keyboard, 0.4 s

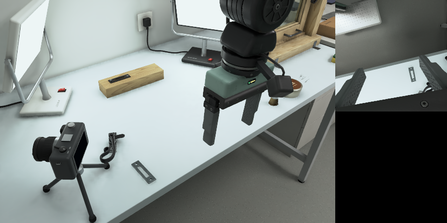R 110 329 388, -4 100 -2, -81 -4 -59, 90. Camera 598, 0 60 80, 100 1 0

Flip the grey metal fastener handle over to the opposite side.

> a53 f43 w40 k6 e4 j13 x66
